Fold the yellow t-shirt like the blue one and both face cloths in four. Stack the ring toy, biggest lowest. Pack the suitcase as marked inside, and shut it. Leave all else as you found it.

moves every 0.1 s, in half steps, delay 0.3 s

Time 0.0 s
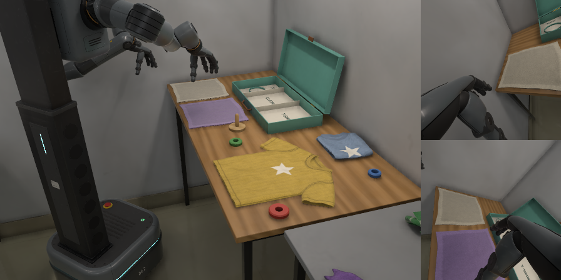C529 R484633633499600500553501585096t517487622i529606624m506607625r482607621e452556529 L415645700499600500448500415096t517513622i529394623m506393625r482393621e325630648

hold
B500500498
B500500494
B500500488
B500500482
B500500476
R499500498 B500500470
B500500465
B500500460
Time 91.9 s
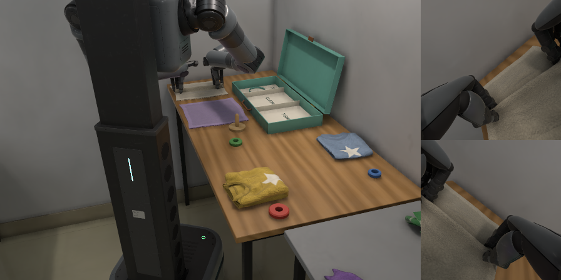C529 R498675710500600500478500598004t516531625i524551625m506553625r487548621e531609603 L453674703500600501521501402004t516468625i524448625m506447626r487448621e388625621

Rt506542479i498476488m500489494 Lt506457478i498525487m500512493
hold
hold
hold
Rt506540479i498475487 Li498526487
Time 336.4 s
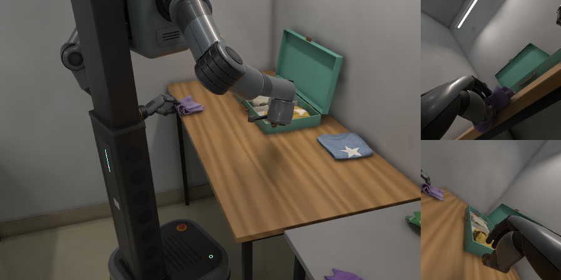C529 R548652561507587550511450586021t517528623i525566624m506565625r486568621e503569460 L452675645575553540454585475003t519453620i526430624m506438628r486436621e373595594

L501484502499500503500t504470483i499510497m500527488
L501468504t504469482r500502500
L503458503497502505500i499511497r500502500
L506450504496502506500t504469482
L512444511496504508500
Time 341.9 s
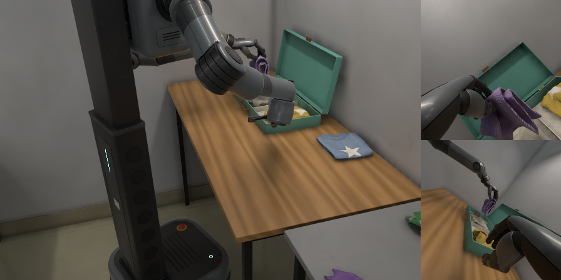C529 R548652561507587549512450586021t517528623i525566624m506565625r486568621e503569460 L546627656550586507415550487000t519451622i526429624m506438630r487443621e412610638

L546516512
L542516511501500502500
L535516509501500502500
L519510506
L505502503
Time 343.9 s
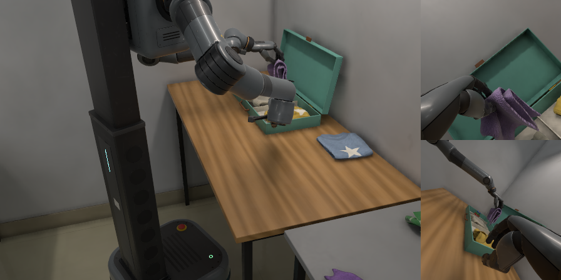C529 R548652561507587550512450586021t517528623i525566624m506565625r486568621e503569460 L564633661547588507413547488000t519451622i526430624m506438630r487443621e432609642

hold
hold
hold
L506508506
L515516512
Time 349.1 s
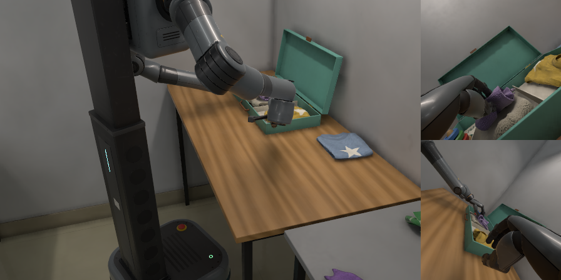C529 R548652561507587550512450586021t517528623i525566624m506565625r486568621e503569460 L545665658562578509423563489000t519450622i526429624m506438630r487443621e417613627

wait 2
L500500500t502473484i499512497m500524488r500499500
L500498500t499494495i500506499m500510493r499492500
Lt498520501i500500501m500494495r499488500
L498498501t497529502i500497501m500488497r499485500
L498496501t497531501m500487497
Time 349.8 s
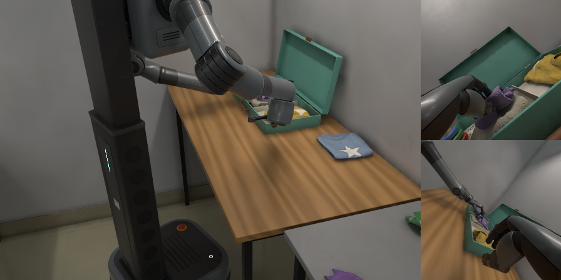C529 R548652561507587550512450586021t517528623i525566624m506565625r486568621e503569460 L545665658563577509424564489000t520450622i526429624m506438630r487443621e418614626

Lm500492498
L499496498499500503500t500506500m500498499
L497496499t500499501m500501500
hold
L500498500t500498500
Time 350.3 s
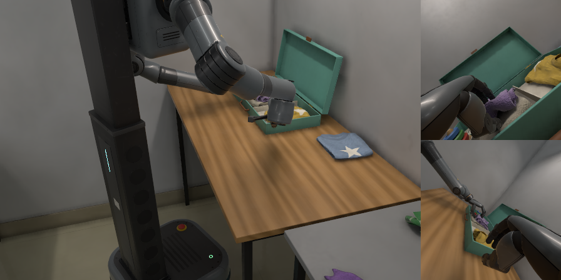C529 R548652561507587550512450586021t517528623i525566624m506565625r486568621e503569460 L544665658563577509423563489041t517483623i526426625m506425624r485426621e417613627

hold
L500498500
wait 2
L497488499501500502500
L493476498499500504500
L490468497499500509500
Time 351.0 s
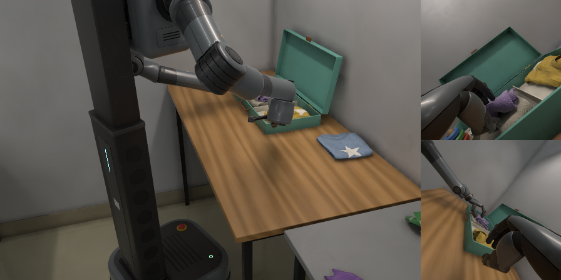C529 R548652561507587550512450586021t517528623i525566624m506565625r486568621e503569460 L544664658562578509423563489037t517480624i526426625m506426625r485426621e417613627

L489462498499502509500
L487458498499504509500
L485458501499506511500
L484456503499508511500
L482456504497508510500
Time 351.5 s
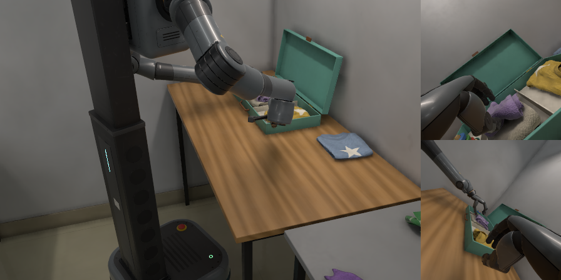C529 R548652561507587550511450586021t517528623i525566624m506565625r486568621e503569460 L542656658558581508420558489037t517480624i526426625m506426625r485426621e412613629

L484458503499508509500
L485462505499508509500
L485468505499506509500
L489474504500504506500
L492486503
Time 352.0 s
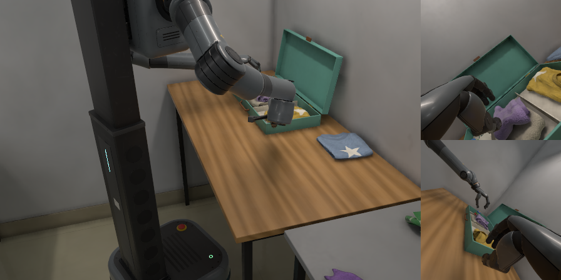C529 R548652561507587550511450586021t517528623i525566624m506565625r486568621e503569460 L537645658550586504414551495037t517480624i526426625m506426625r485426621e405608643

hold
L500500500
hold
Lt499507500i501492500m500491500r499491500
Lt497522500i502484500m500487501r499484501
Lt497521500i502484500m500487501r499484501
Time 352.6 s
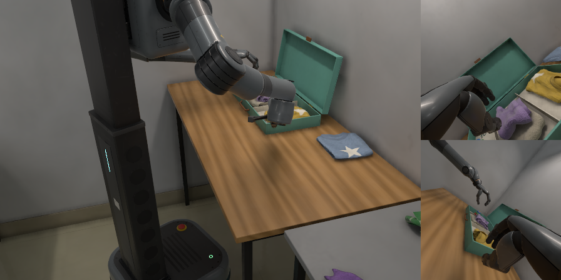C529 R548652561507587550512450586021t517528623i525566624m506565625r486568621e503569460 L535641659547588502412547497037t517480624i526426625m506426625r485426621e403603650

Li501488499m500487499r499487499
Li501493500m500490499
Lm500494499
hold
hold
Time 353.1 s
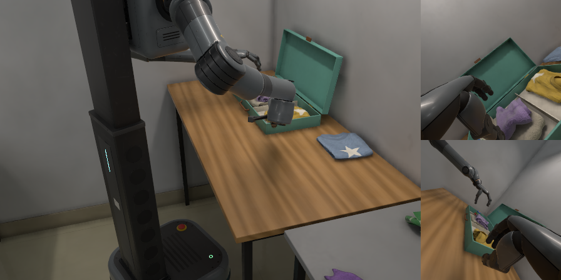C529 R548652561507587550512450586021t517528623i525566624m506565625r486568621e503569460 L535641659547588502412547497078t514502624i528407625m506407625r483406621e403603650

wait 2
L508500499498500507500
L515500499498498513500
L521502499499496515500
L525508498498494518500
L529512499499494522500
L532518500499494523500
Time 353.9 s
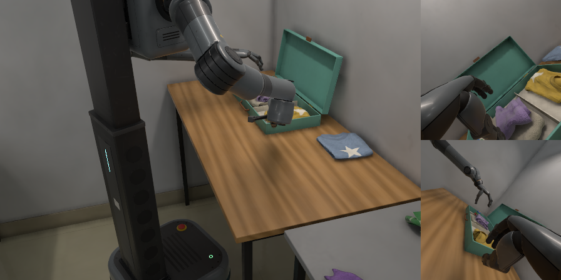C529 R548652561507587550511450586021t517528623i525566624m506565625r486568621e503569460 L536641659543590502410543496081t514502624i528405625m506405625r483405621e405603652

L534524501498494524500
L537528504498494524500
L537530504498494524500
L537534502498494524500
L537542504498494524500
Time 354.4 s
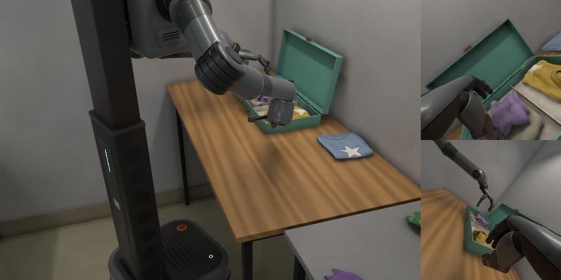C529 R548652561507587550512450586021t517528623i525566624m506565625r486568621e503569460 L544645659524597502404525490081t514502624i528405625m506405625r483405621e419604654

L535552505497494522500
L522554503498494513500
L508554499
L500550500
L498542501
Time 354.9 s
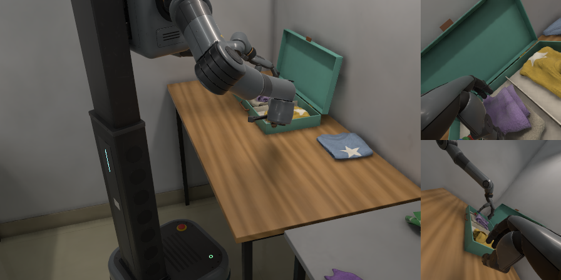C529 R548652561507587550512450586021t517528623i525566624m506565625r486568621e503569460 L553656660502600500401502484081t514502624i528405625m506405625r483405621e439601654

L498524501
hold
hold
hold
hold
